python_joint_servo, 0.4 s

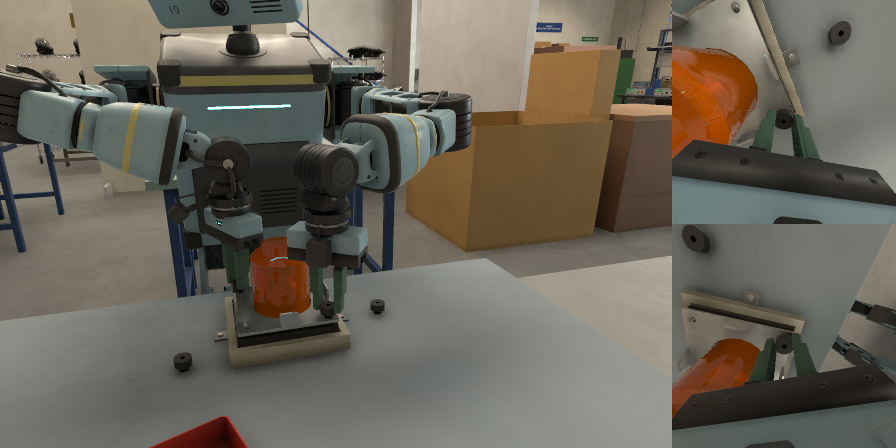R joints 118 24 -108 114 90 -73 153, 392 -66 72, 0 0 -100, -90 -44 0, 24. L joints 108 18 -97 84 -91 83 -150, 521 63 71, 0 0 -100, 59 81 0, 23. Torso joints 459. Base. Camera 1122 -93 404, -91 26 -31, 27 96 -1
right.servo_j([2.051, 0.413, -1.894, 1.994, 1.573, -1.276, 2.677])
right.gripper.move(0.024)
left.servo_j([1.877, 0.321, -1.685, 1.468, -1.595, 1.441, -2.620])
left.gripper.move(0.023)
torso.move(0.459)
base.move(0.000, 0.000, 0.000)

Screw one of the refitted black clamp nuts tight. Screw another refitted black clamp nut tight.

right.servo_j([2.051, 0.411, -1.893, 1.991, 1.573, -1.276, 2.675])
right.gripper.move(0.037)
left.servo_j([1.877, 0.320, -1.685, 1.468, -1.595, 1.441, -2.636])
left.gripper.move(0.036)
